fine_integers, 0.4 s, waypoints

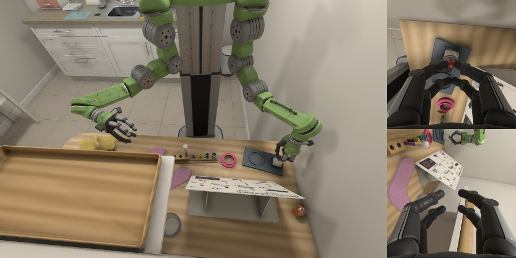R 474 -328 1107, 46 85 -25, -2 29 96, 25, tips 18 -21 146, 18 21 147, -18 20 147, -18 -21 146. L 507 375 911, 0 -1 -100, 100 -6 0, 9, tips 19 12 146, 18 -14 146, -18 -6 144, -18 7 144. Base. Camera 895 -57 1706, -59 -1 -81, 3 100 -3
47401,-32788,110687,3750,21806,16307,2546,1805,-2066,14647,1842,2079,14664,-1842,2050,14674,-1842,-2071,14622,50733,37454,91147,22840,21482,-104,923,1882,1165,14636,1842,-1358,14609,-1842,-609,14386,-1842,737,14386,0,0,0

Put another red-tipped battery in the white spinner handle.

47429,-32764,110713,3746,21813,16298,2537,1804,-2010,14642,1842,2130,14659,-1842,2082,14683,-1842,-1997,14647,50775,37507,89742,22903,21543,31,0,1897,557,14328,2042,-558,14309,-1842,-400,14288,-1842,521,14286,6,0,0
